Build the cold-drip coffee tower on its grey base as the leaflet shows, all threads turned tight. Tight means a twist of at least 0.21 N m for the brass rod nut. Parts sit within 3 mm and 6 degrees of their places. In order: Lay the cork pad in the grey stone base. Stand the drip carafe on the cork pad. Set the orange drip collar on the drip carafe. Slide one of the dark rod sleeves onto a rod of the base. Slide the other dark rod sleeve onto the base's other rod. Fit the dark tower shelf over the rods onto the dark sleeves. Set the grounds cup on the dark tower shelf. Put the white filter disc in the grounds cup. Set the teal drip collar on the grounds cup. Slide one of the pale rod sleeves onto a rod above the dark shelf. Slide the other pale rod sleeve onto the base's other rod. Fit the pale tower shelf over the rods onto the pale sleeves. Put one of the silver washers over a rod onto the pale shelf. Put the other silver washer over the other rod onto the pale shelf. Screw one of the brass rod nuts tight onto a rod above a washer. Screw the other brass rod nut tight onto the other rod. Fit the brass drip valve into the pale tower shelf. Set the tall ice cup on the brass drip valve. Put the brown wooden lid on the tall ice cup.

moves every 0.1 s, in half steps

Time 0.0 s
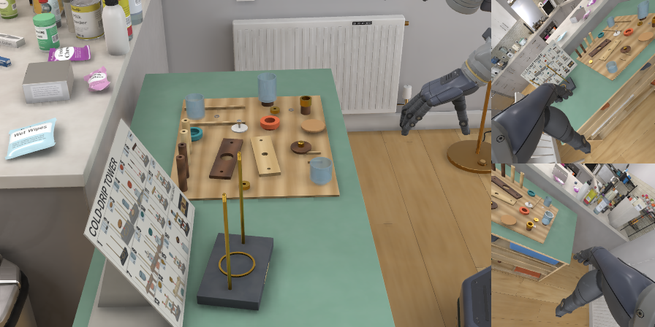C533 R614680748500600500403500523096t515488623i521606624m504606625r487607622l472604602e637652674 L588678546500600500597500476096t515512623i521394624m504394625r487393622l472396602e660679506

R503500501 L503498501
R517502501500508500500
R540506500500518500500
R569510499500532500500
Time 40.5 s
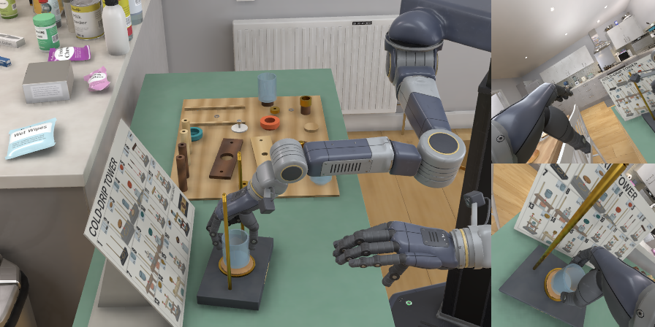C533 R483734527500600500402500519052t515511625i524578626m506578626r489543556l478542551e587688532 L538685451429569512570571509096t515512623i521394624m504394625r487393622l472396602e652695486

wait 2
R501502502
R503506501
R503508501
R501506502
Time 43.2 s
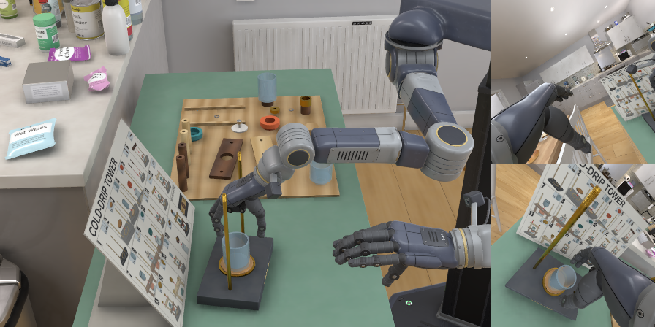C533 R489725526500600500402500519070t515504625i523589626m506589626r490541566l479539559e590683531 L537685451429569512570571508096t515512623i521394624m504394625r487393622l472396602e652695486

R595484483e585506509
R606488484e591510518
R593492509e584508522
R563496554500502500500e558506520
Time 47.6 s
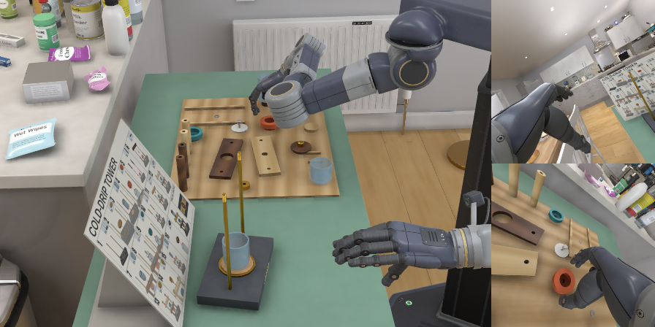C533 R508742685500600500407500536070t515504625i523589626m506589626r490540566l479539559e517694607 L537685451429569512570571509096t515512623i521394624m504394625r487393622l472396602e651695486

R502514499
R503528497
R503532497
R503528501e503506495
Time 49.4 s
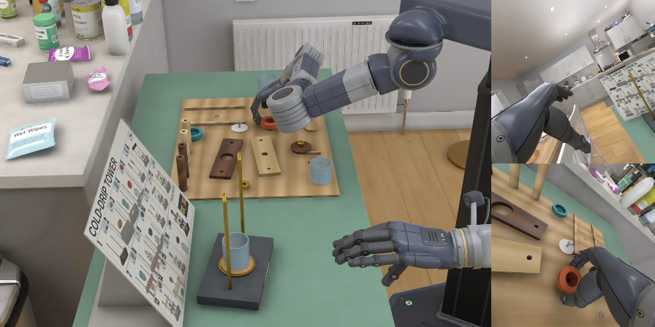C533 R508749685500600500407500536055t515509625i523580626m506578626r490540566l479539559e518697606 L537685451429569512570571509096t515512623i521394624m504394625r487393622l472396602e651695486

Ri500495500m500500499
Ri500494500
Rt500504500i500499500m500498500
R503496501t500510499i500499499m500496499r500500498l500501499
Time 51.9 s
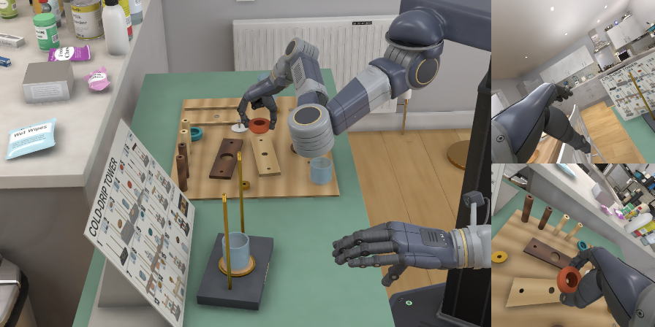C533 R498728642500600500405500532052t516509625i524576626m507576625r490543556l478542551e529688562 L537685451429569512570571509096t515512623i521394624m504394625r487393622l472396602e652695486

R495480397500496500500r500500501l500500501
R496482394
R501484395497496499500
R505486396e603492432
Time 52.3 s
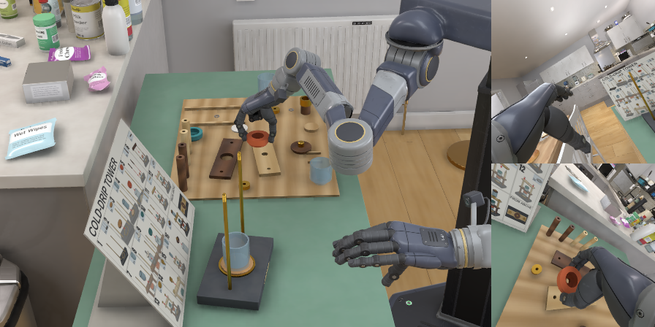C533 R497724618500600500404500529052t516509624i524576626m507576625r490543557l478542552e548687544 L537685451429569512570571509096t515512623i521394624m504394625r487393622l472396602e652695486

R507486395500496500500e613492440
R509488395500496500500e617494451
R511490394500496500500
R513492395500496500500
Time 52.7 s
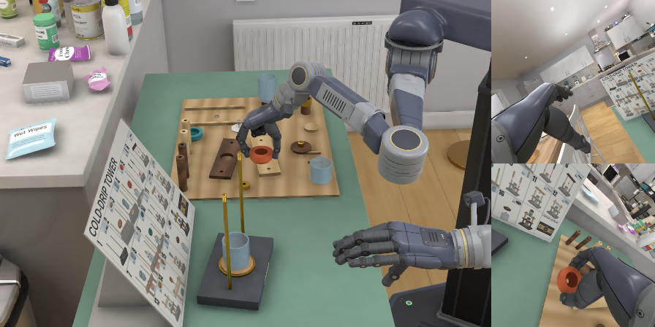C533 R499722595500600500404500527052t516509624i524576626m507576625r490543557l478542552e573686533 L537685451429569512570571509096t515512623i521394624m504394625r487393622l472396602e652695486

R518494396498496501500
R520496395497496499500
R520494395e589498502
R520494395500496500500e580502509
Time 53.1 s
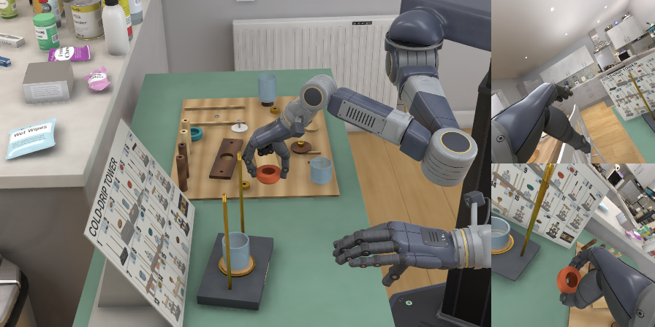C533 R503721571500600500403500524052t516509624i524576626m507576625r490543557l478542552e595687532 L538685451429569512570571509096t515512623i521394624m504394625r487393622l472396602e652695486

R520496395e569506512
R520496395500498500500e554504512
R520496395498496501500e539500511
R518496398497496499500
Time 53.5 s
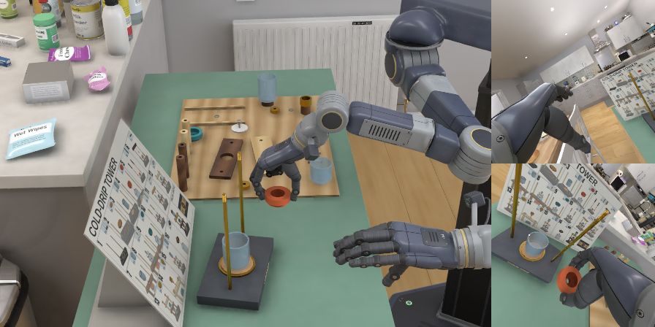C533 R507720548500600500402500522052t516509624i524576626m507576625r490543557l478542552e608688535 L538685451429569512570571509096t515512623i521394624m504394625r487393622l472396602e652695486

R516496397499496498500
R506498400
R479502421498498501500e474494491
R450508448498498501500e451490484
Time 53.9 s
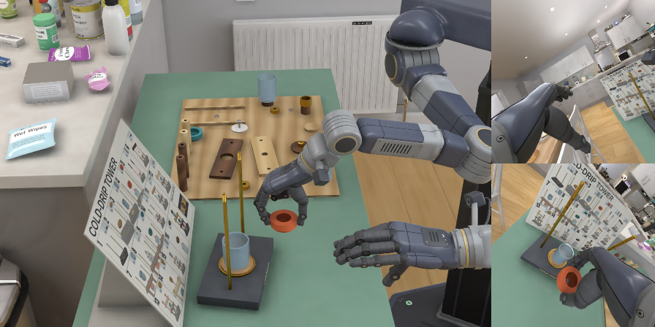C533 R507720526500600500402500520052t516509624i524576626m507576625r490543557l478542552e608688535 L538685451429569512570571509096t515512623i521394624m504394625r487393622l472396602e652695486

R431510480e434492483
R422512505e424496486
R426512517e430496490
R436512516e442498495
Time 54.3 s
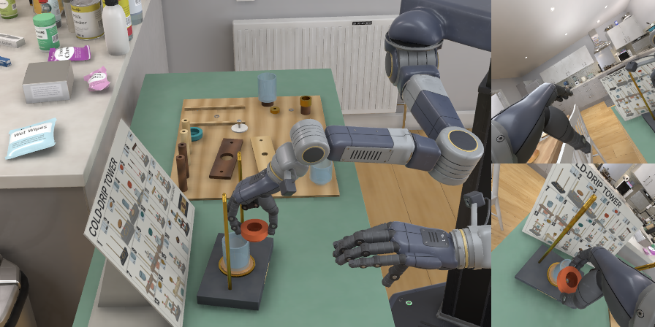C533 R491723524501600500402501519052t516509624i524576626m507576625r490543557l478542552e593686532 L537685451429569512570571509096t515512623i521394624m504394625r487393622l472396602e652695486

R454512512e456502499
R469512510e469506501
R485508505e484504501
hold
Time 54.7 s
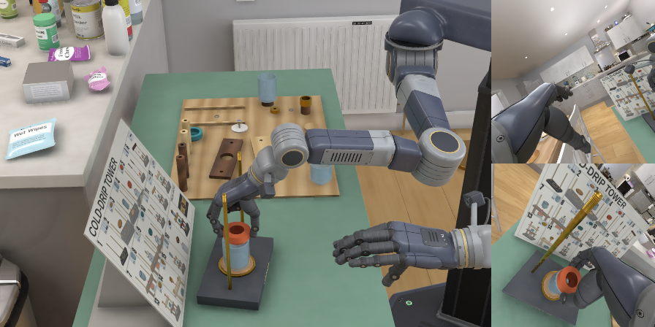C533 R484725526501600500402501519052t516509624i524576626m507576625r490543557l478542552e586687532 L537685451429569512570571509096t515512623i521394624m504394625r487393622l472396602e652695486

hold
hold
hold
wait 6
R501498504
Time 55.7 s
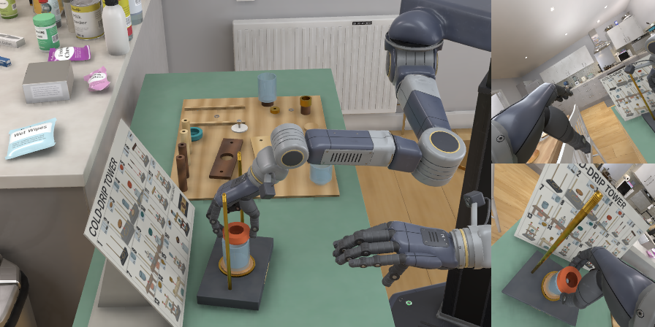C533 R484725526500600500402500519052t516509624i524576626m507576625r490543557l478542552e586687532 L538685451429569512570571509096t515512623i521394624m504394625r487393622l472396602e652695486

hold
hold
hold
R499502504504500501500
R497506505506500500500
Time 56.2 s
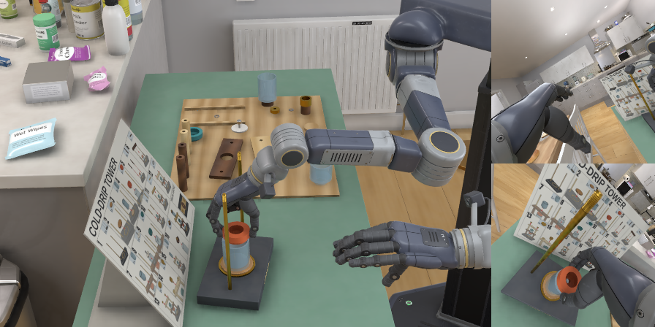C533 R483726526500600501402500519052t516509624i524576626m507576625r490543557l478542552e586687532 L538685451429569512570571509096t515512623i521394624m504394625r487393622l472396602e652695486

R497508505
R499506503
R501506502
R503508501
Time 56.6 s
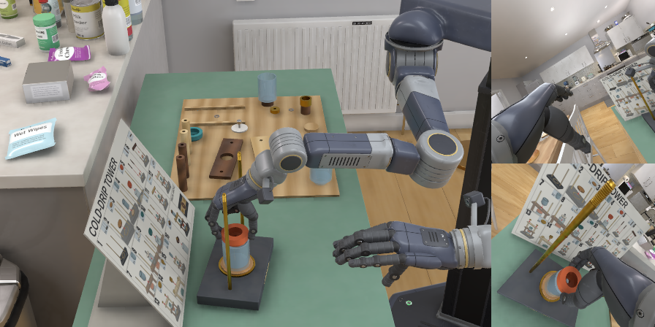C533 R483727527500600503402500519052t516509624i524576626m507576625r490543557l478542552e585688532 L538685451429569512570571509096t515512623i521394624m504394625r487393622l472396602e652695486

R503508501
R503508501
hold
hold
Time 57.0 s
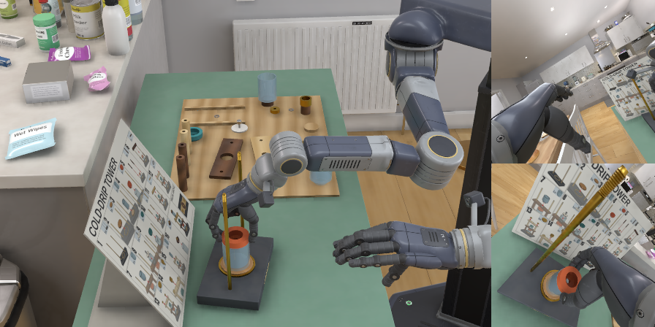C533 R483729527500600503402500519052t516509624i524576626m507576625r490543557l478542552e586689533 L538685451429569512570571509096t515512623i521394624m504394625r487393622l472396602e652695486

Rt499509500
hold
hold
Rt500504500i500498500m500497499
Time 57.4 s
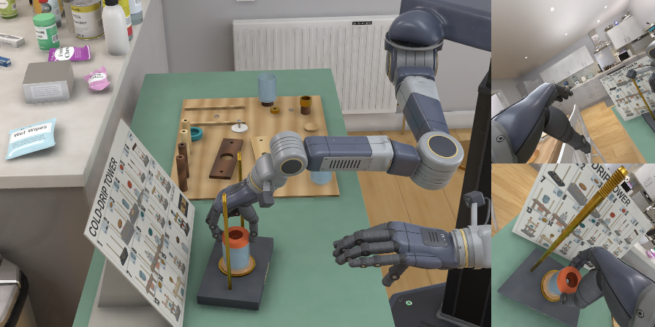C533 R483729527500600503402500519054t515508625i524577626m507576625r490543557l478542552e586689533 L538685451429569512570571509096t515512623i521394624m504394625r487393622l472396602e652695486

R501500502t501500500i500501500m500499500
Rt501499500i500502500m500502500
Rt501498500i500503500m500503500
Rt500497500i500504500m500504500
Rt500493500i500511500m500511500r500500502l500500501
Rt499496500m500509500r500498504l500498503
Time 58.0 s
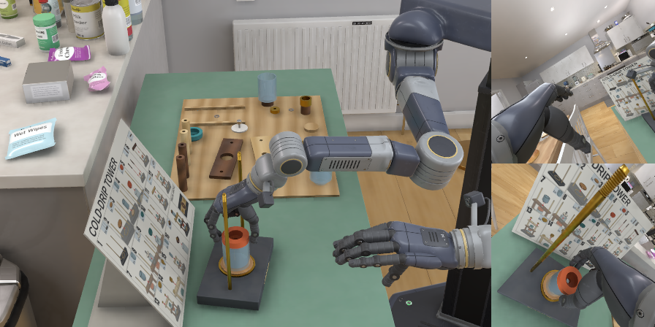C533 R483729527500600503402500519067t516503625i524585626m507585626r490543558l478542553e586689533 L538685451429569512570571509096t515512623i521394624m504394625r487393622l472396602e652695486

Rt499500500r500500504l501498505
Rt500503500r500498505
Rr500499504l500500503
R501488502r500498503l500500502
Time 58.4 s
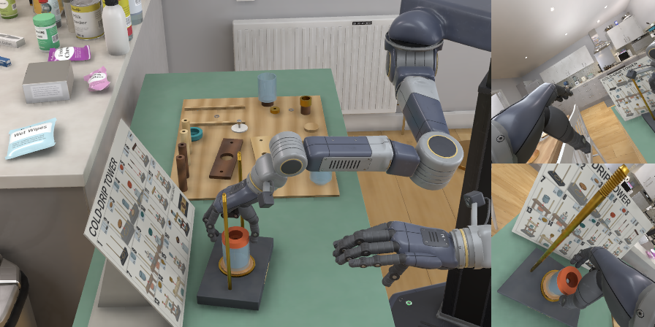C533 R483729527500600503402500519069t515505625i524589626m507588625r490541564l478540558e586689533 L538685451429569512570571509096t515512623i521394624m504394625r487393622l472396602e652695486

R501468502r500500502
R515458500
R534462496r500500501l501500501
R561470494e552488499
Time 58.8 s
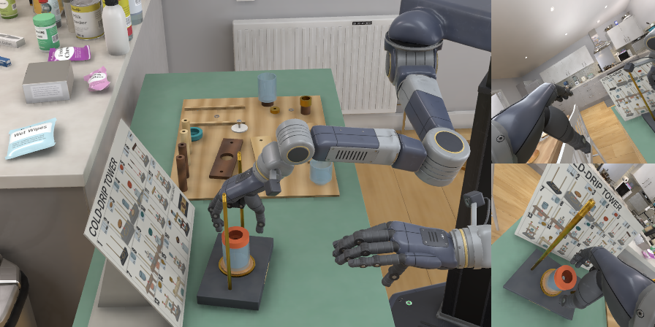C533 R488722526500600502402500519068t515505625i524589626m507588625r490540566l479540559e588687532 L537685451429569512570571509096t515512623i521394624m504394625r487393622l472396602e652695486

R586476494l500499501e577498505
R593482515498496501500e581506512
R579486551494492502500e576504516
R559490582490488501500e561498515
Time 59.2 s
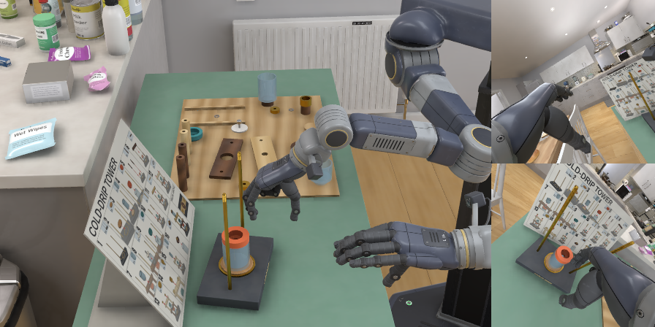C533 R506718532499600499401499515068t515505625i524589626m507588625r490540566l478539560e606687534 L538685451429569513570571509096t515512623i521394624m504394625r487393622l472396602e652695486

R541492598487488500500e536490508
R520492605489488499500l501500500e499482496
R499492605489486499500
R480494603487486500500
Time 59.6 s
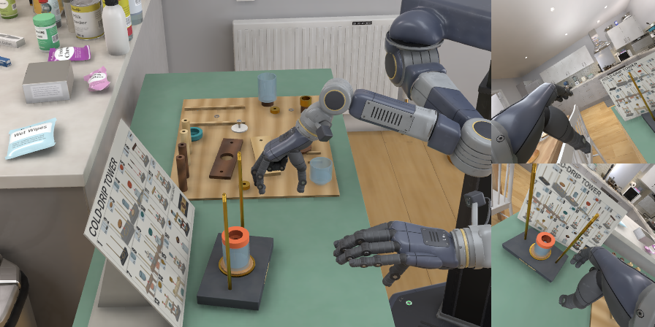C533 R509716554499599489400500505068t515505625i524589626m507588625r490540566l479539560e607683534 L538685451429569512570571509096t515512623i521394624m504394625r487393622l472396602e652695486

R459496599487486500500
R443494593487484500500
R432496586487484500500e328466507
R426496579485484500500e329468530
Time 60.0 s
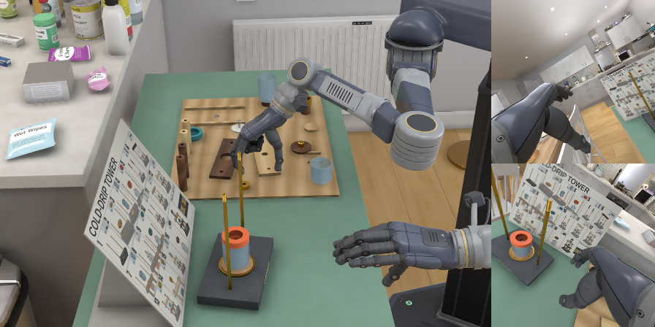C533 R496715573502598479400500493068t515505625i524589626m507588625r490540566l479539560e575676531 L537685451429569512570571509096t515512623i521394624m504394625r487393622l472396602e652695486

R421494575485484498500e336470551
R418494572487486498500e356476564
R416496568487486500500e376486574
R416496566487488500500e390486584
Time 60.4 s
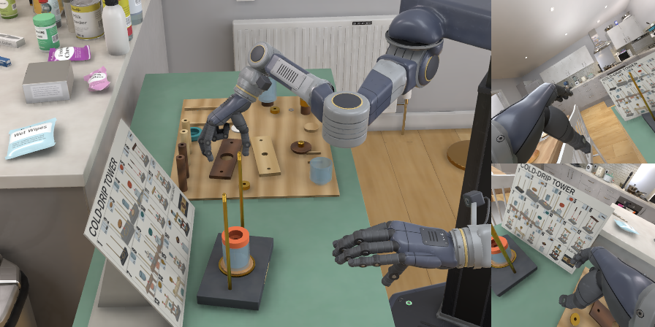C533 R477714588506595469402500481068t515505625i524589626m507588625r490540566l479539560e542671545 L537685451429569512570571508096t515512623i521394624m504394625r487393622l472396602e652694486

R416496566489488497500e403486591
R415496564489488499500e416492595
R415496562489488499500e427494602
R420504558489490497500e440498604
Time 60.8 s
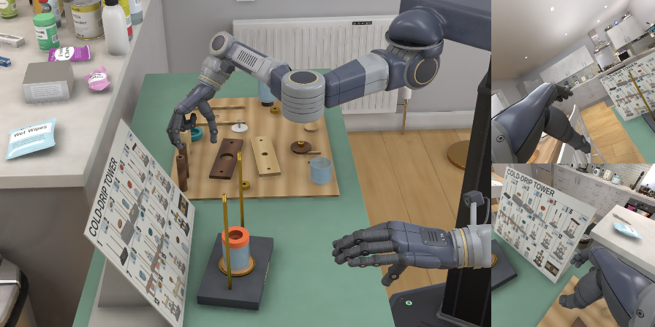C533 R458714601512592462404501471068t515505625i524589626m507588625r490540566l479539560e523668567 L537685451429569512570571508096t515512623i521394624m504394625r487393622l472396602e652695486

R429518554489490497500e454506600
R449532539492494500500
R475540520496498501500
R493532504
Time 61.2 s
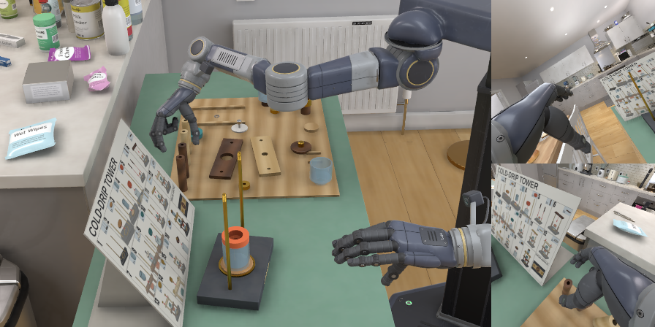C533 R449721608515589458406500467068t515505625i524589626m507588625r490540566l479539560e515671585 L537685451429569512570571508096t515512623i521394624m504394625r487393622l472396602e652695486

R500516500
hold
R503498501
hold
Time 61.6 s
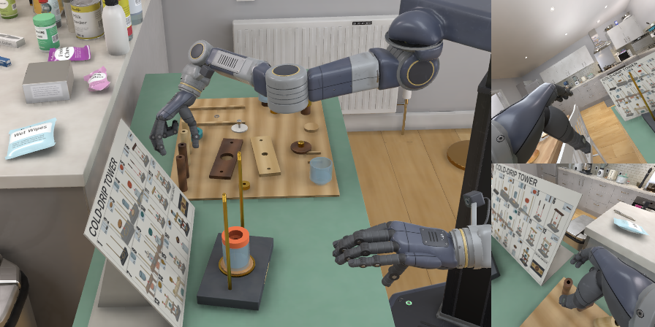C533 R448722608515590458405500467068t515505625i524589626m507588625r490540566l479539560e515672585 L537685451429569512570571509096t515512623i521394624m504394625r487393622l472396602e652695486

hold
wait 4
R504496499
hold
hold
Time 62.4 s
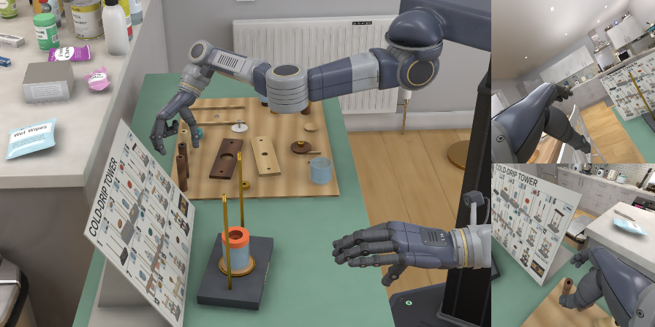C533 R448722608514590458405500468068t515505625i524589626m507588625r490540566l479539560e515672584 L537685451429569512570571509096t515512623i521394624m504394625r487393622l472396602e652695486

hold
R504508501t500508500i500493500m500492500
R504518501t500511500i500489500m500488500
R502528499t500511500i500489500m500488500
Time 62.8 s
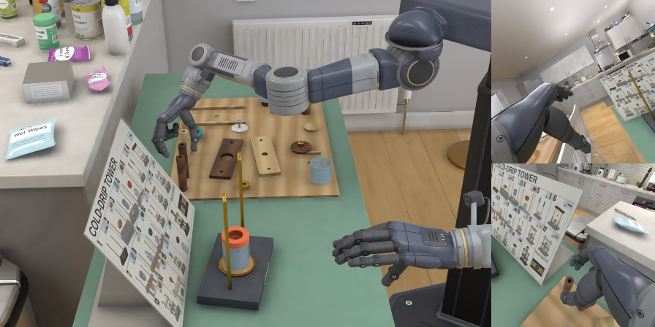C533 R449725608514590458405500467051t515513625i524580626m507579626r490540566l479539560e515673584 L537685451429569512570571509096t515512623i521394624m504394625r487393622l472396602e652695486

R502532499t500510500i500489500m500495500
R503528501t499504500i500494500m500495500
R503518501t499502500i500496500m500496500
R504508501m500499500
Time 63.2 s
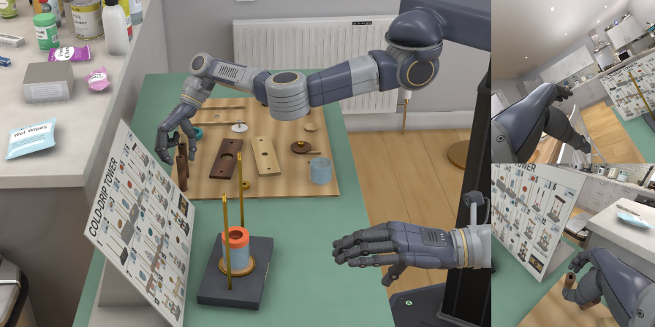C533 R449731607515590458405500467038t515519625i524572626m507572626r490540566l479539560e516677585 L537685451429569512570571509096t515512623i521394624m504394625r487393622l472396602e652695486

Rt500505499i500496499m500498499r500500499l500500499
Rt500503500i500499500m500499500r500501500l500501500
R503498501t500504499i500498499m500497499r500500499
Rt500500501i500501500m500499500r500500501l500500501
Rt500499500i500501500
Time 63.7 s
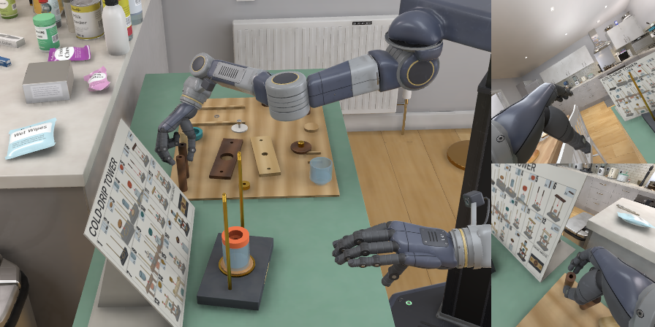C533 R449731608514590458405500467034t515522625i524571625m507571625r490540566l479539560e516677585 L537685451429569512570571509096t515512623i521394624m504394625r487393622l472396602e652695486

Rt500499500
Rm500501500
Rt500505500i500497500m500496500
Ri500496500l500500499
Rt500505500i500496500m500496500
Rt500504500i500496500m500496500
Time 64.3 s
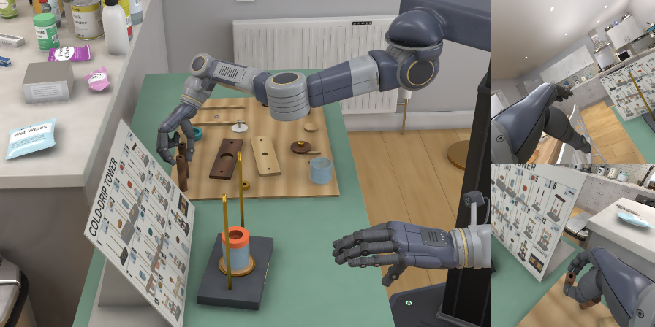C533 R449731608514590458405500467025t515527624i524567625m507567625r490540566l478539560e516677585 L537685451429569512570571509096t515512623i521394624m504394625r487393622l472396602e652695486

Rt500504500i500496500m500496500
Rt500504500i500496500m500496500
Rt500504500i500495500m500495500
Rt500502500i500495500m500495500
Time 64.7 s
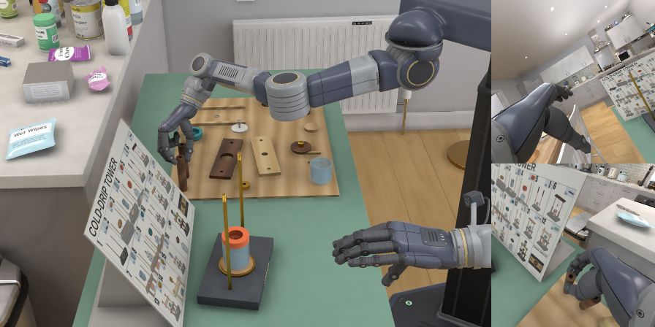C533 R449731608514590458405500467017t515531625i524563625m507563625r490540566l478539559e516677585 L537685451429569512570571509096t515512623i521394624m504394625r487393622l472396602e652695486

Ri500499500m499500500
Rt501507498i499499499m500499499r500500498
Rt501512496i499497498m500498498r500500497l501500497
Rt501512496i499495498m500496498r500500497
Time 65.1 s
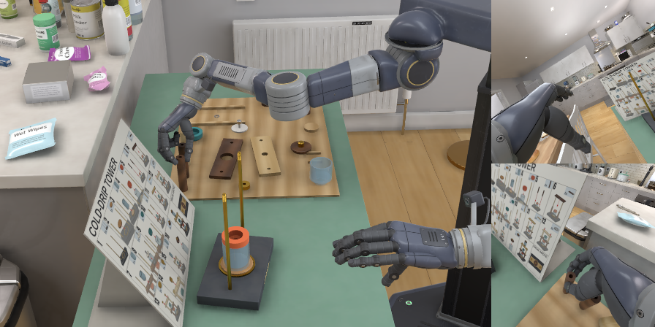C533 R449731608514590458405500467015t515532624i524563625m506562625r490540565l479539559e516677585 L537685451429569512570571509096t515512623i521394624m504394625r487393622l472396602e652695486

Ri499493498m500495498r500500497
R502496499r500500497l501501498
R502492499r500500497l501501498
R503484501r500500497l500500498e498486501
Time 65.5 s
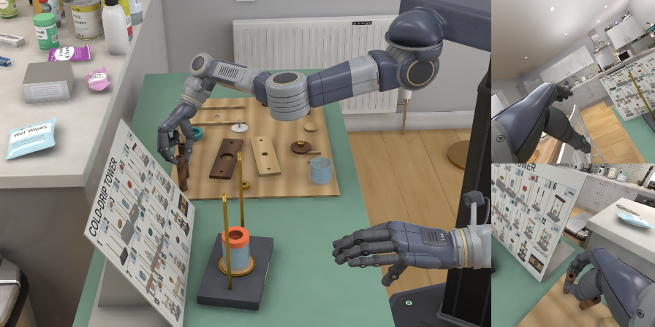C533 R448730607514590458405500467015t515533624i524562625m507562625r490540561l479540555e516677585 L537685451429569512570571509096t515512623i521394624m504394625r487393622l472396602e652695486

R503474501r500500497l500500498
R503466501
R504460501r500501498l500501498
R503458501
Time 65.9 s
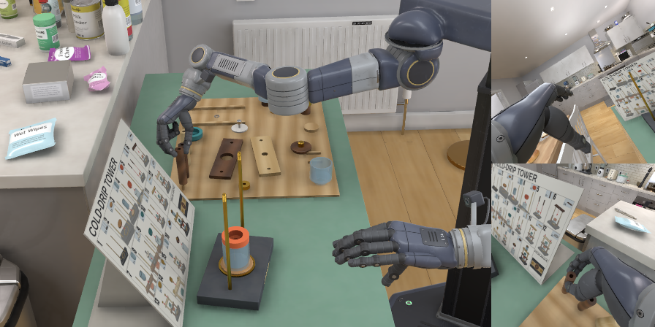C533 R449724608514590458405500468014t515533624i524562625m507562625r491540558l479540553e515673584 L537685451429569512570571509096t515512623i521394624m504394625r487393622l472396602e652695486

R502462499
R502476499r499501499l500501499
hold
hold
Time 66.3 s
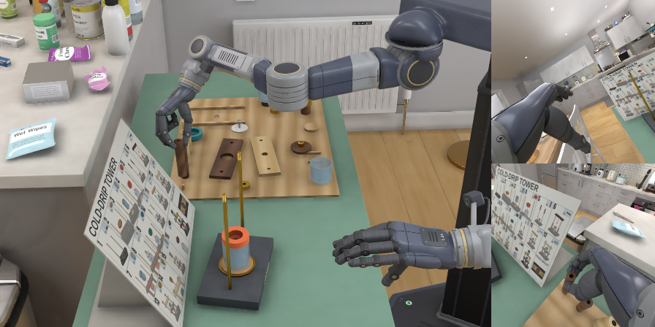C533 R448719608514590458405500467014t515533624i524562625m507562625r490541557l478541552e515671584 L537685451429569512570571509096t515512623i521394624m504394625r487393622l472396602e652695486

R509484482t501509498i499494499r500501499
R515466462500502500500t501508498i499495499
R521448441502504499500m499496499r500501499e524470436 Le496498501
R527438427503504501500t501508498m499497499r500501499e532464427
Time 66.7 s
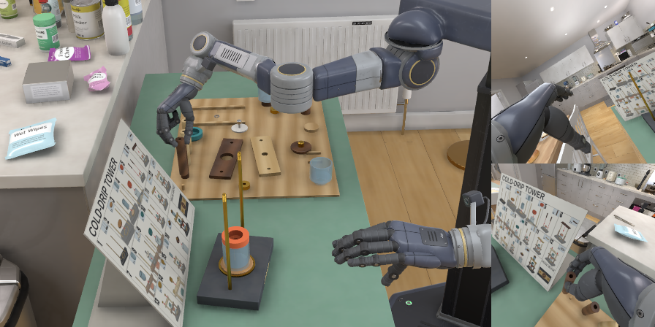C533 R451713600514590459405500469015t515532624i524562626m506561625r490542556l478542551e518667576 L537685451429569512570571508096t515512623i521394624m504394625r487393622l472396602e652695486

R529432420501504502500t501507498i499496498e539468425
R530432422500504500500e545468429
R528432422500504500500
R528432420500504500500i500496499r500500501
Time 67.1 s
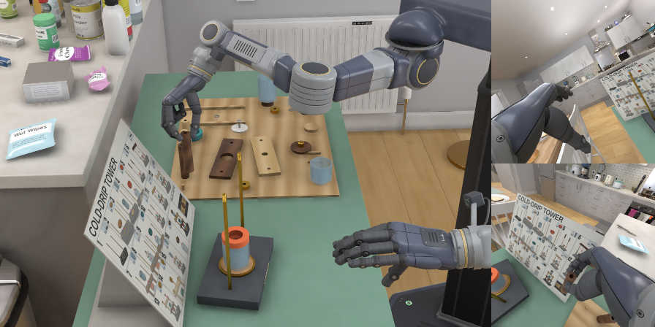C533 R457698582511590459404500472015t515532624i523562625m506561625r490543556l478542551e528660560 L537685451429569512570571509096t515512623i521394624m504394625r487393622l472396602e652695486

R529434418502504499500
R531434417502504499500
R531436417500504500500t500506498m501498499e559474452
R531438417500506500500t500506499e562474456
